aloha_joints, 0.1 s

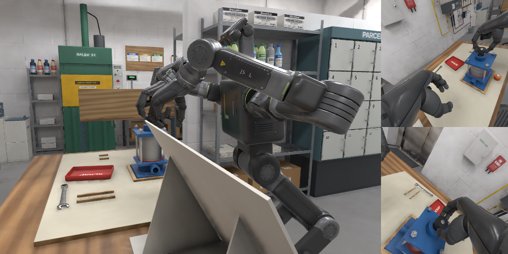R joints 108 14 -80 116 60 -93 87, 421 68 224, 16 6 -99, 96 24 17, 27, tips 16 25 124, 24 68 125, 6 66 124, -10 43 56, -22 42 51. L joints 133 90 -103 118 112 -72 18, 375 317 234, -11 -32 -94, -94 34 0, 32, tips 15 -23 125, 23 -70 126, 6 -70 125, -10 -41 66, -22 -39 60. Torso joints 248. Base. Camera 460 1061 343, -19 -97 -16, -98 19 1
[2.327, 1.563, -1.805, 2.052, 1.954, -1.252, 0.312, 0.33, 0.015, -0.023, 0.125, 0.023, -0.070, 0.126, 0.006, -0.070, 0.125, -0.010, -0.041, 0.066, -0.022, -0.039, 0.060, 1.883, 0.238, -1.400, 2.017, 1.055, -1.626, 1.511, 0.28, 0.016, 0.025, 0.124, 0.024, 0.068, 0.125, 0.006, 0.066, 0.124, -0.010, 0.043, 0.056, -0.022, 0.042, 0.051, 0.248, 0.000, 0.000, 0.000]

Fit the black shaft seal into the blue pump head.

[2.327, 1.563, -1.805, 2.053, 1.954, -1.252, 0.312, 0.34, 0.015, -0.023, 0.125, 0.023, -0.070, 0.126, 0.006, -0.071, 0.126, -0.010, -0.041, 0.065, -0.021, -0.039, 0.060, 1.857, 0.242, -1.424, 2.037, 1.020, -1.618, 1.529, 0.13, 0.019, 0.046, 0.118, 0.022, 0.056, 0.122, 0.006, 0.060, 0.122, -0.010, 0.043, 0.056, -0.021, 0.042, 0.051, 0.248, 0.000, 0.000, 0.000]
